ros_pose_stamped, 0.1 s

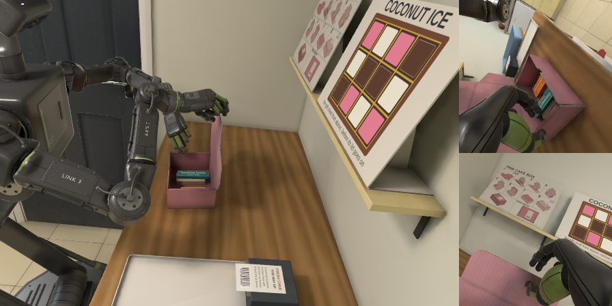R 563 34 306, 63 26 -73, 76 -1 65, 25, tips 15 28 124, 23 68 125, 6 67 125, -10 40 65, -21 39 59. L 464 179 102, 49 -1 -87, 0 100 -1, 28, tips 15 -26 123, 23 -68 125, 6 -69 124, -10 -40 65, -21 -39 59. Base. Camera 445 -849 706, 16 84 -51, 99 -13 10
right_pose: {position: {x: 0.5627, y: 0.0345, z: 0.3058}, orientation: {x: 0.628, y: 0.688, z: 0.331, w: 0.153}}
right_gripper: {position: 0.0253}
right_thumb: {thumb_x: 0.0153, thumb_y: 0.0275, thumb_z: 0.1237}
right_index: {index_x: 0.0235, index_y: 0.0683, index_z: 0.1248}
right_middle: {middle_x: 0.0062, middle_y: 0.0674, middle_z: 0.1247}
right_ring: {ring_x: -0.0100, ring_y: 0.0401, ring_z: 0.0651}
right_little: {little_x: -0.0212, little_y: 0.0392, little_z: 0.0587}
left_pose: {position: {x: 0.4641, y: 0.1791, z: 0.1015}, orientation: {x: -0.001, y: 0.968, z: -0.003, w: 0.253}}
left_gripper: {position: 0.0281}
left_thumb: {thumb_x: 0.0152, thumb_y: -0.0257, thumb_z: 0.1234}
left_index: {index_x: 0.0232, index_y: -0.0682, index_z: 0.1248}
left_middle: {middle_x: 0.0064, middle_y: -0.0695, middle_z: 0.1243}
left_ring: {ring_x: -0.0097, ring_y: -0.0400, ring_z: 0.0654}
left_little: {little_x: -0.0213, little_y: -0.0389, little_z: 0.0592}
base: {forward: 0.0000, left: 0.0000, turn_left: 0.000}

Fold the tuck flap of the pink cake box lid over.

right_pose: {position: {x: 0.5659, y: 0.0346, z: 0.2936}, orientation: {x: 0.627, y: 0.688, z: 0.331, w: 0.153}}
right_gripper: {position: 0.0313}
right_thumb: {thumb_x: 0.0146, thumb_y: 0.0239, thumb_z: 0.1244}
right_index: {index_x: 0.0235, index_y: 0.0703, index_z: 0.1258}
right_middle: {middle_x: 0.0061, middle_y: 0.0704, middle_z: 0.1254}
right_ring: {ring_x: -0.0098, ring_y: 0.0404, ring_z: 0.0660}
right_little: {little_x: -0.0213, little_y: 0.0392, little_z: 0.0595}
left_pose: {position: {x: 0.4642, y: 0.1740, z: 0.0764}, orientation: {x: 0.006, y: 0.966, z: -0.005, w: 0.257}}
left_gripper: {position: 0.0319}
left_thumb: {thumb_x: 0.0151, thumb_y: -0.0232, thumb_z: 0.1240}
left_index: {index_x: 0.0232, index_y: -0.0703, index_z: 0.1253}
left_middle: {middle_x: 0.0066, middle_y: -0.0698, middle_z: 0.1243}
left_ring: {ring_x: -0.0097, ring_y: -0.0398, ring_z: 0.0654}
left_little: {little_x: -0.0212, little_y: -0.0394, little_z: 0.0600}
